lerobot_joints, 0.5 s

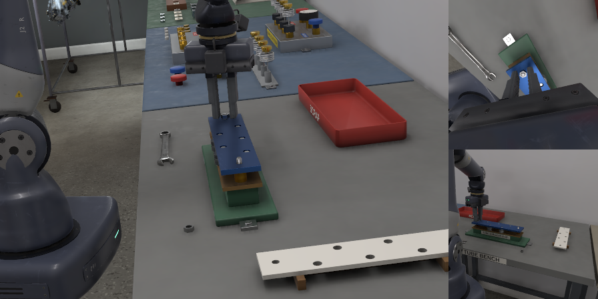R joints -28 14 98 0 68 119, 375 170 88, 0 0 -100, 100 -1 0, 19. Torso joints 399. Base. Camera 620 -1034 454, -19 92 -34, 98 17 -9
{"j1.pos": -28.1, "j2.pos": 13.7, "j3.pos": 98.4, "j4.pos": 0.3, "j5.pos": 68.0, "j6.pos": 118.7, "grip.pos": 17, "t1.pos": 399.1, "forward.pos": 0.0, "left.pos": 0.0, "turn_left.pos": 0.0}

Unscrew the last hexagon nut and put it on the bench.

{"j1.pos": -28.1, "j2.pos": 13.7, "j3.pos": 98.3, "j4.pos": 0.2, "j5.pos": 68.0, "j6.pos": 129.7, "grip.pos": 0, "t1.pos": 399.1, "forward.pos": 0.0, "left.pos": 0.0, "turn_left.pos": 0.0}
